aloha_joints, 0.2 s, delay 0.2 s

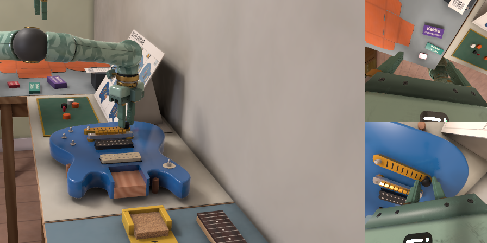R joints 124 59 -123 76 -104 95 -134, 557 -464 86, 0 -1 -100, 88 47 -1, 30. L joints 146 53 -112 94 163 -129 85, 489 320 293, 0 0 -100, 0 -100 0, 110. Torso joints 236. Base. Camera -8 -1820 627, 46 82 -34, 88 -47 7
[2.553, 0.923, -1.947, 1.638, 2.839, -2.249, 1.489, 1.00, 2.171, 1.023, -2.152, 1.320, -1.823, 1.660, -2.339, 0.27, 0.236, 0.000, 0.000, 0.000]

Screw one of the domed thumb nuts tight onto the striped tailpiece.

[2.552, 0.922, -1.946, 1.637, 2.839, -2.249, 1.488, 1.00, 2.180, 1.021, -2.167, 1.323, -1.811, 1.647, -2.877, 0.16, 0.236, 0.000, 0.000, 0.000]
